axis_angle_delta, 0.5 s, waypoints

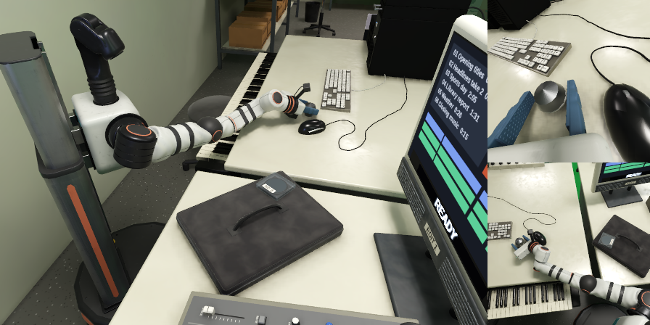R 766 -90 32, 91 -12 -40, -13 -99 0, 67. Camera -50 -908 641, 41 68 -61, 86 -52 0

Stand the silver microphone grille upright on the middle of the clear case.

position: 0.0 0.0 -0.8; rotation: -0.34 0.30 0.89 0.1; gripper: 4.6
